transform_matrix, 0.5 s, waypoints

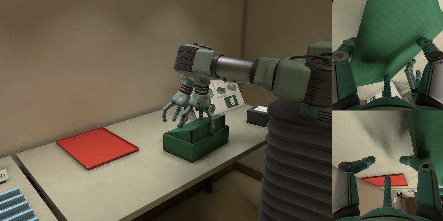R 694 -17 866, 27 28 -92, -48 87 13, 63, tips 0 -40 146, 34 20 146, -35 20 147. L 544 -3 890, 11 0 -99, 57 82 6, 137, tips 0 76 146, 65 -38 147, -66 -40 145. Base. Camera -100 970 1367, 61 -72 -33, -77 -64 -3
right matrix: -0.834 -0.481 0.272 0.694 -0.408 0.868 0.285 -0.017 -0.373 0.127 -0.919 0.866; gripper: 0.063; thumb: 0.000 -0.040 0.146; index: 0.034 0.020 0.146; middle: -0.035 0.020 0.147
left matrix: -0.816 0.568 0.110 0.544 0.571 0.821 -0.004 -0.003 -0.093 0.059 -0.994 0.890; gripper: 0.137; thumb: 0.000 0.076 0.146; index: 0.065 -0.038 0.147; middle: -0.066 -0.040 0.145
base: 0.000 0.000 0.000

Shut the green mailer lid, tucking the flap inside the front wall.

right matrix: -0.833 -0.481 0.274 0.693 -0.407 0.868 0.285 -0.017 -0.375 0.126 -0.919 0.866; gripper: 0.067; index: 0.038 0.022 0.146; middle: -0.035 0.021 0.147
left matrix: -0.819 0.572 0.036 0.534 0.573 0.820 -0.002 -0.003 -0.031 0.019 -0.999 0.883; gripper: 0.122; thumb: 0.000 0.069 0.148; index: 0.059 -0.034 0.149; middle: -0.060 -0.037 0.148
